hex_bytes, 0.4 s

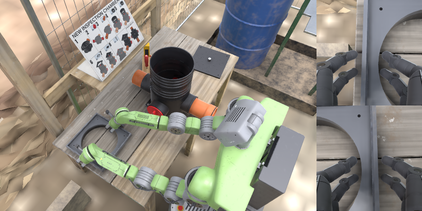R -295 1429 797, -40 88 25, 54 0 84, 41, tips 19 -28 147, 18 29 147, -18 30 146, -18 -29 147. L -436 1431 576, -39 89 25, 54 0 84, 42, tips 18 29 146, 18 -29 147, -18 -29 146, -18 29 147. Base. Camera 1474, 0 83 55, 100 0 0

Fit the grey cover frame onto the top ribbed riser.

800800800800800800CAC8008518008007B68008007B8801800860800800800800800800800C768007BD80080084C80080084A8008007B5800800800800
